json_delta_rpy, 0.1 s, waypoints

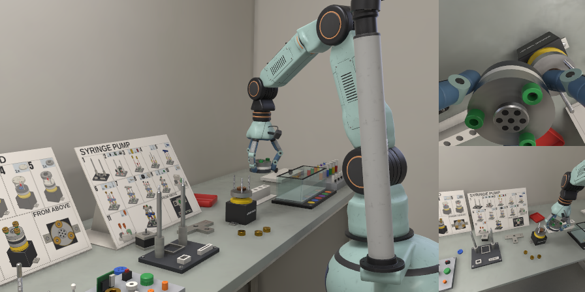R 368 -146 1079, 1 0 -100, 87 50 1, 64, tips 0 -40 146, 35 20 146, -35 19 146. Base. Camera -259 1156 1340, 51 -85 -13, -86 -52 1

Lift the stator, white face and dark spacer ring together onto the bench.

{"arm": {"position": {"x": -34.7, "y": -36.6, "z": -3.7}, "rotation": {"roll": -0.5, "pitch": 0.6, "yaw": 0.3}, "grip": 0.35, "thumb": {"thumb_x": 0.0, "thumb_y": 14.7, "thumb_z": -3.6}, "index": {"index_x": -18.6, "index_y": -11.3, "index_z": -5.6}, "middle": {"middle_x": 18.8, "middle_y": -10.7, "middle_z": -5.5}}, "base": {"forward": 0.2, "left": -0.2, "turn_left": 0.0}}
